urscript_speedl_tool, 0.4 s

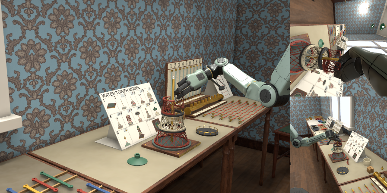R 175 331 1522, -71 61 35, -51 -10 -86, 0, tips 20 47 149, 31 64 150, 7 65 149, -14 51 67. Base. Camera 1348, 0 22 98, 100 -1 0

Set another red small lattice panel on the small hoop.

speedl(in_tool([0.003, 0.001, 0.001, 0.00, 0.00, 0.00]), a=5)
rq_move(255)
set_thumb([0.000, 0.000, 0.000])
set_index([0.000, 0.000, 0.000])
set_middle([0.000, 0.000, 0.000])
set_ring([0.000, 0.000, 0.000])
set_base([0.000, 0.000, 0.000])
